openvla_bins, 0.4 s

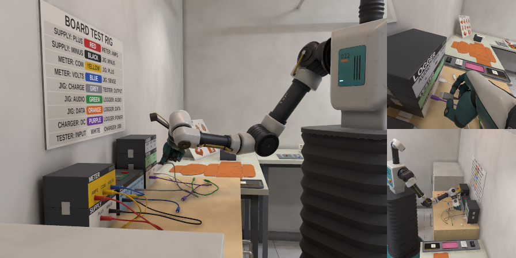R -116 137 1248, -41 89 18, 22 -9 97, 5, tips 18 32 107, 19 58 109, 7 45 63, -10 43 56, -22 42 51. Base. Camera 1198, -1 -100 -8

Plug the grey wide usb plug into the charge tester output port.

107 126 132 139 132 126 0 128 128 128 128 128 128 128 128 128 128 128 128 128 128 128 128 128 128
